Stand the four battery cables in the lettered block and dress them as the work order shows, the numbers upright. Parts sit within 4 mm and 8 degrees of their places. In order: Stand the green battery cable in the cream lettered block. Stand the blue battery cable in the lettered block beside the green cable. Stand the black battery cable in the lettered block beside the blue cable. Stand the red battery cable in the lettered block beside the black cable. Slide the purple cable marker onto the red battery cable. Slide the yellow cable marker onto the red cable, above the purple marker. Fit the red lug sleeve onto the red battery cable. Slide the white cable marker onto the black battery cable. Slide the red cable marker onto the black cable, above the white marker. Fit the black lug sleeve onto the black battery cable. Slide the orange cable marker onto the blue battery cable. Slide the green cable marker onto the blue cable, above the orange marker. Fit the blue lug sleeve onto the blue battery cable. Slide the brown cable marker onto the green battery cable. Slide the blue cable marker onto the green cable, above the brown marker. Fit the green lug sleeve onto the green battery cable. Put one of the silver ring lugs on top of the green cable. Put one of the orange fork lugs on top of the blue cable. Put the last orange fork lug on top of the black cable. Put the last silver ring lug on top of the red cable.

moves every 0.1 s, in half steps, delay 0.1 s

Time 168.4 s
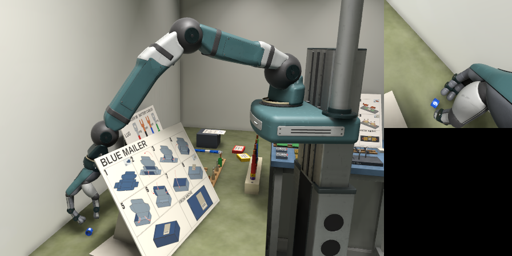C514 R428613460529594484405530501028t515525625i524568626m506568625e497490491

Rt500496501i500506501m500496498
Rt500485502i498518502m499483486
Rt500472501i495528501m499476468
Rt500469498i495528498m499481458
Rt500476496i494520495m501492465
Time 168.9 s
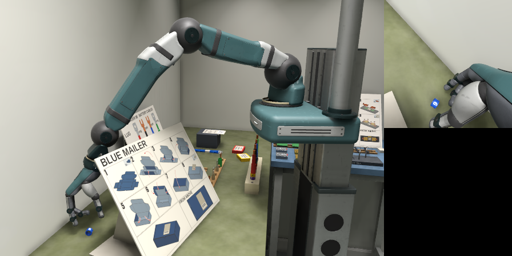C514 R428613460529594484405530501055t515500626i520596627m505544594e497490491

Rm501498483
Ri497505498m501499494
Rm500500497
Rt500502500i499499500
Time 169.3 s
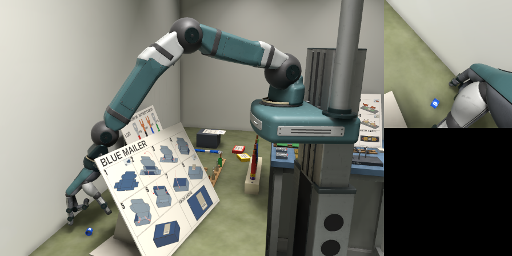C514 R428613460529594484404530501070t515488623i515604624m506543576e497490491

Rt501517502i500487501
Rt500517502i500487501
R500504498t500515501i500491500
R498512496t500511500i500492499
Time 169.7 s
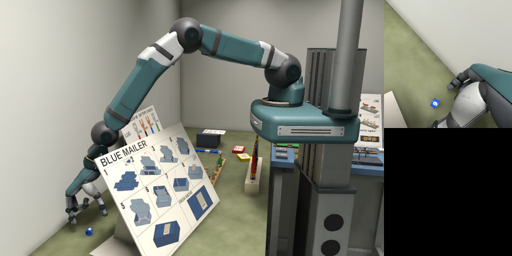C514 R428613460529594484405530501046t515505625i515590626m506543575e497490491

R499518494t500510500i500490500
R497520494t500511500i500490500
R499514494t500510500i500488500
Rt500509500i500488500
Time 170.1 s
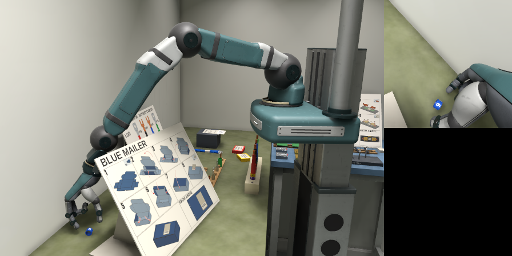C514 R428617458529594484405530501027t515518625i515576626m506543575e496494490

R500500500t500508500i500489500
Rt500509500i500494500
Rt500504500i500495500
Ri500498500
